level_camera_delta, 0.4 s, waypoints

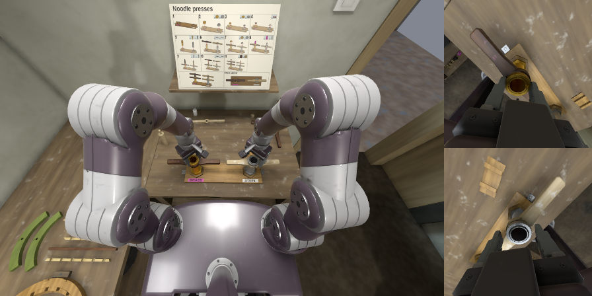R 146 613 337, 0 100 0, 73 0 -68, 70. L -133 612 337, 0 100 0, 75 0 67, 51. Base. Head 0 57. Camera 759, 0 84 54, 100 0 0

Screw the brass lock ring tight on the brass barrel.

R499500500499419500500 L500500500501605500496 B501500500 E495499
